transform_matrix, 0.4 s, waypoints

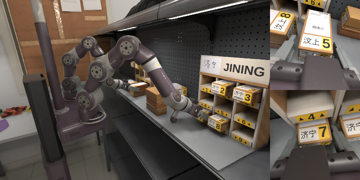R 495 -515 51, 79 -15 -59, -18 -98 0, 78. L 479 47 66, 91 -6 -41, -7 -100 0, 91. Base. Camera -146 -903 423, 53 79 -31, 82 -57 -6
right matrix: 0.581 -0.179 0.794 0.495 -0.103 -0.984 -0.147 -0.515 0.807 0.004 -0.590 0.051; gripper: 0.078
left matrix: 0.411 -0.070 0.909 0.479 -0.029 -0.998 -0.064 0.047 0.911 0.000 -0.412 0.066; gripper: 0.091
base: 0.000 0.000 0.000

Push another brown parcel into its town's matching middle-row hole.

right matrix: 0.578 -0.179 0.796 0.496 -0.111 -0.984 -0.141 -0.515 0.809 -0.007 -0.588 0.051
left matrix: 0.402 -0.084 0.912 0.480 -0.034 -0.996 -0.077 0.047 0.915 0.000 -0.404 0.067; gripper: 0.070
